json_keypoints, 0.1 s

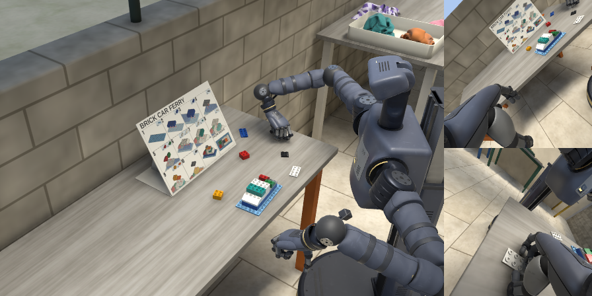R 369 -429 -1, -1 1 -100, -76 66 1, 22, tips 16 21 106, 17 72 107, 6 44 75, -10 40 66, -22 39 60. L 357 419 162, 0 0 -100, -77 64 0, 77, tips 15 -1 124, 24 -93 125, 6 -92 125, -10 -41 66, -21 -40 60. Base. Camera 472 1349 1177, 7 -82 -57, -100 -9 0
{"right": {"points": [370.5, -430.0, 118.8, 384.8, -442.8, -1.5, 353.4, -415.6, -0.9], "thumb": [16.3, 21.5, 106.4], "index": [16.7, 72.4, 107.4], "middle": [6.4, 43.6, 74.7], "ring": [-10.2, 40.1, 66.4], "little": [-21.6, 38.7, 59.9]}, "left": {"points": [356.5, 419.3, 281.9, 319.7, 450.4, 161.8, 393.8, 388.3, 162.0], "thumb": [15.2, -0.9, 123.8], "index": [23.9, -92.9, 125.2], "middle": [6.4, -92.2, 124.7], "ring": [-9.6, -40.6, 65.9], "little": [-20.9, -39.6, 59.6]}, "base": [0.0, 0.0, 0.000]}

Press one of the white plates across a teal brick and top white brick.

{"right": {"points": [370.2, -429.4, 119.0, 382.4, -440.4, -1.2, 356.1, -417.5, -0.9], "thumb": [17.2, 26.0, 106.4], "index": [16.7, 68.0, 107.4], "middle": [6.4, 43.6, 74.8], "ring": [-10.2, 40.1, 66.5], "little": [-21.1, 38.8, 60.2]}, "left": {"points": [356.3, 419.4, 281.9, 319.6, 450.4, 161.8, 393.5, 388.5, 162.0], "thumb": [15.1, -1.0, 123.8], "index": [23.9, -93.0, 125.2], "middle": [6.5, -92.0, 124.7], "ring": [-9.6, -40.6, 65.2], "little": [-20.6, -39.6, 59.6]}}
